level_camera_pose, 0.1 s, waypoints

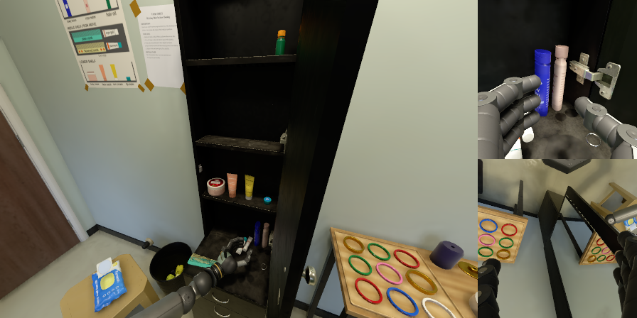R 298 192 53, -24 93 30, -97 -20 -16, 126, tips 0 -75 145, 23 74 147, 0 74 147, -23 74 147. L 29 703 511, 73 4 68, 68 0 -73, 38, tips 0 29 145, 23 -27 147, 0 -27 147, -23 -27 147. Base. Head 17 25. Camera 817, 0 42 91, 100 0 0
R575548263476593530403480484126t500500500i500500500m500500500r500500500 L507676378573504568568500427038t500500500i500500500m500500500r500500500 B500500500 E500500

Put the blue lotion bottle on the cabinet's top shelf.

L512683386575504566567500425038t500501500i500499500m500501500 E502498
